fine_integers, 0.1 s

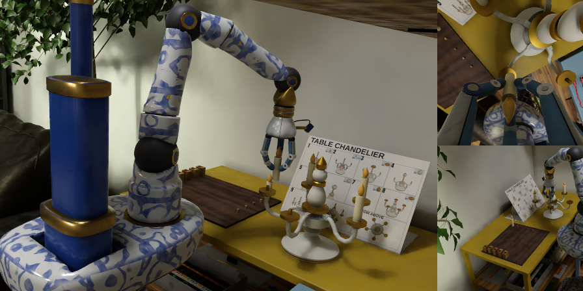R 388 -163 238, 1 1 -100, -89 -46 -1, 16, tips 0 -17 146, 14 8 146, -13 8 146. Base. Camera -631 -772 582, 75 62 -25, 65 -76 7
38841,-16263,23764,-26725,16264,7,1619,0,-1701,14617,1375,799,14606,-1334,762,14650,0,0,0

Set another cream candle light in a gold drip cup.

34519,-19891,23450,-25678,18044,67,154,0,-465,14049,-208,-129,13707,303,-190,13706,-13,22,0
